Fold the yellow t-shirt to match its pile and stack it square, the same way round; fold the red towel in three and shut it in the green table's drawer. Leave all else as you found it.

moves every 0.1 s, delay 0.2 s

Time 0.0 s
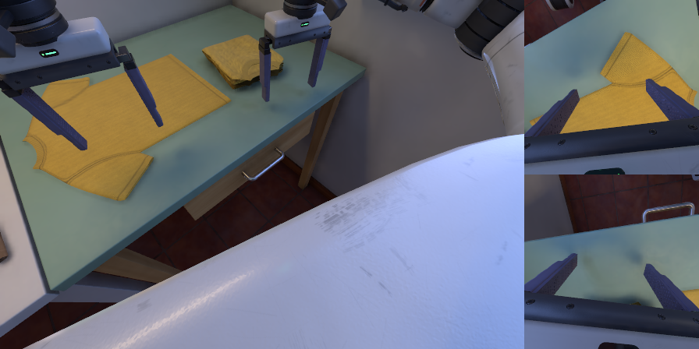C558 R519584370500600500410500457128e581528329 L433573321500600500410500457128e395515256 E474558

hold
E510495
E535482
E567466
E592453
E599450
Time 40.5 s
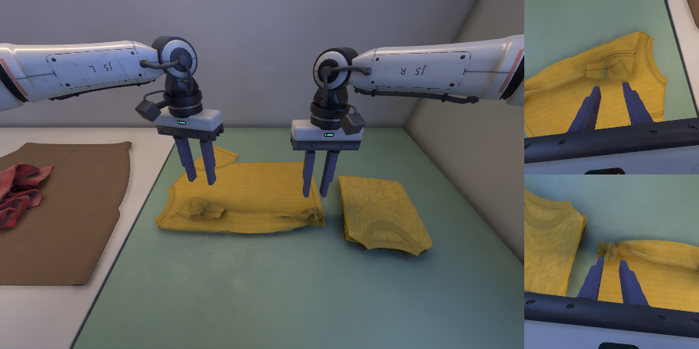C545 R532595327500598480400500500030e587516292 L463593337500599485403504525042e407522297 E503545

R500502483497500500500e504498498 L500509485497498501500
R500506485496500500500e503501499 L500510487497499500500
R501510486496500500497 L500513488497499500500
R501515487496500500500 L499515490497499500500
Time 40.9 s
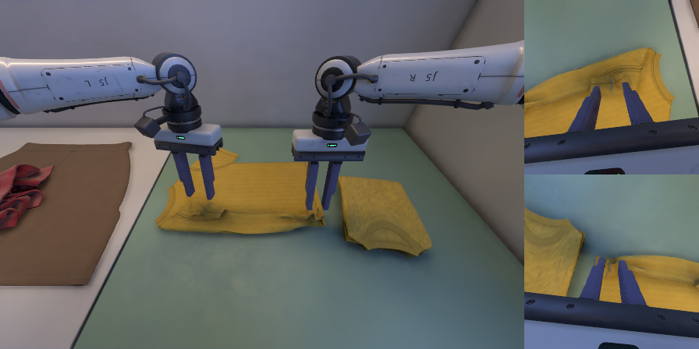C545 R532596318500597475400500500026e590515290 L463598328500598480402504521042e404524296 E503545

R501520488495500500500 L499517491497500500500
R501519492495500500500 L500516494497500500500
R501516496496500500500 L500515497498500500500
R501511503 L500512500499501500500
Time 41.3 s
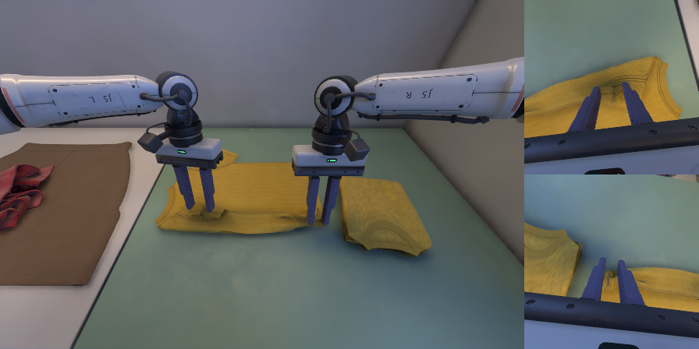C545 R532603312500595468400500500023e591520291 L463605324500597476402505520042e403528296 E503545

R501507510 L501510503500501500503
R502504517 L502508506500501499500
R502503520 L502506508500501499504
R501503520501500500500 L503504510
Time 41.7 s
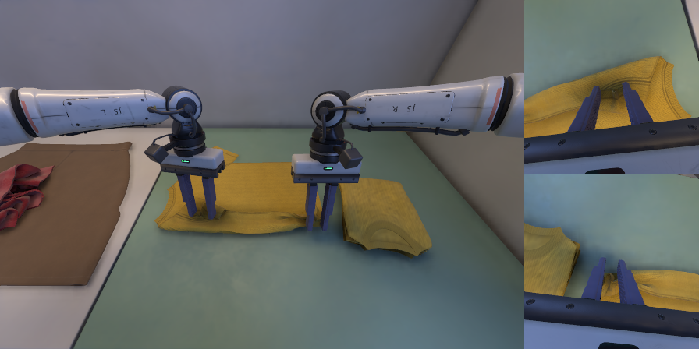C545 R533608315500594466400500500023e588524293 L463610324500597474402506521042e404531297 E503545

R502504517 L503502511501501500500
R502503515502500500497 L504501512502502500500
R502503514503500500500 L504501515503503500500
R502503513503500500510 L505501518503503499500
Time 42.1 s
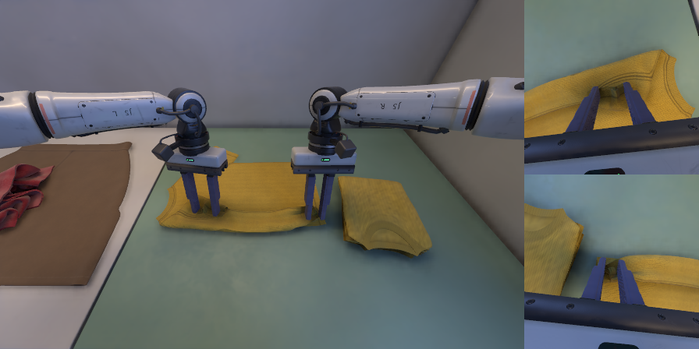C545 R534609323500594466400500500023e585526295 L464612329500597475403506523046e408532299 E503545

R502503512502500500500 L506501519503502499503
R501503511502500500503 L506500520503502500500
R501503511503500500504e496498501 L507500521503502500500
R502503511 L507501522503502499500
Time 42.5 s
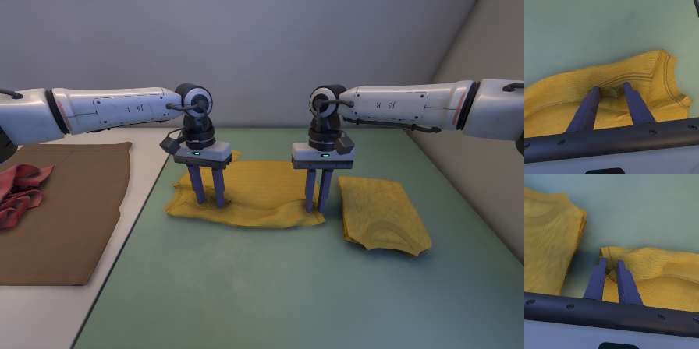C545 R535610329500595470400500500025e583527295 L467612336500598479404506527046e413532301 E503545

R502502512502500500500 L506501523503503499500
R501502512502500500500 L505501522503503499500
R501501512503500500500 L504500521503502499500
R501501513503500500500 L503500520504502500500
